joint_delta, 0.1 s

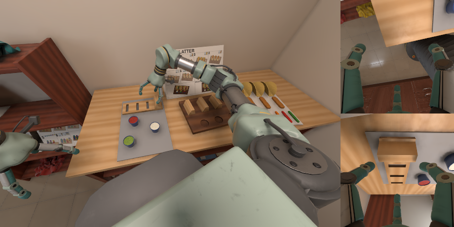R joints 74 38 -65 81 -124 100 55, 599 -189 102, 11 36 -93, -69 69 19, 109, tips 0 -63 147, 53 31 147, -54 31 146. L joints 100 58 -90 128 -118 114 -57, 380 261 168, 0 0 -100, 0 -100 0, 142, tips 0 82 147, 71 -41 147, -71 -41 147. Torso joints 374. Base. Head -29 50. Camera 94 -37 554, 56 -31 -77, -48 -88 0

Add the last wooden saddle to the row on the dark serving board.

R496501501503499497502500t500500500i500500500m500500500 B500500500
